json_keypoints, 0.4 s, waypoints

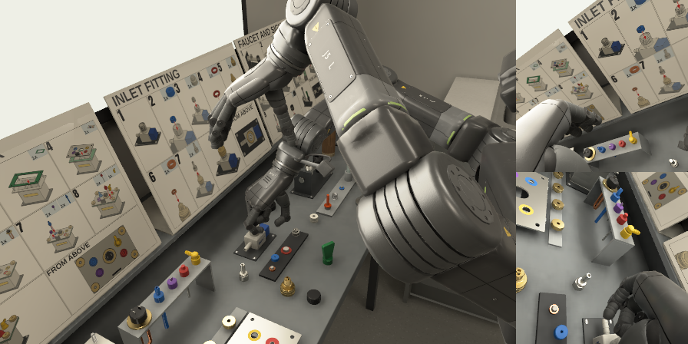R 516 -44 71, 0 0 -100, 74 67 0, 15, tips 17 25 106, 17 68 107, 6 43 75, -9 40 66, -21 39 60. L 500 66 350, 0 0 -100, -100 0 0, 96, tips 15 12 123, 21 -106 124, 4 -106 125, -13 -107 122, -28 -104 102. Base. Camera 340 647 638, 23 -83 -51, -97 -23 -6
{"right": {"points": [516.1, -44.4, 190.9, 502.6, -56.3, 70.9, 528.8, -32.4, 70.8], "thumb": [16.9, 25.4, 106.2], "index": [17.2, 68.4, 107.4], "middle": [6.2, 43.4, 74.5], "ring": [-9.5, 40.2, 65.6], "little": [-21.3, 39.4, 60.0]}, "left": {"points": [500.4, 66.4, 469.8, 442.0, 66.3, 350.0, 558.0, 66.5, 349.7], "thumb": [15.1, 12.0, 123.1], "index": [21.1, -105.6, 124.2], "middle": [4.0, -106.2, 125.3], "ring": [-12.5, -106.9, 121.5], "little": [-28.1, -104.4, 102.2]}, "base": [0.0, 0.0, 0.000]}

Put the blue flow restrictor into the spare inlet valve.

{"right": {"points": [503.5, -23.7, 121.5, 490.0, -36.2, 1.6, 516.3, -11.7, 1.4], "thumb": [17.5, 25.2, 106.3], "index": [17.0, 67.9, 107.8], "middle": [6.2, 43.5, 75.1], "ring": [-9.5, 40.2, 65.5], "little": [-21.1, 39.4, 60.1]}, "left": {"points": [500.2, 66.6, 469.9, 441.8, 66.7, 350.1, 557.8, 66.8, 349.7]}}
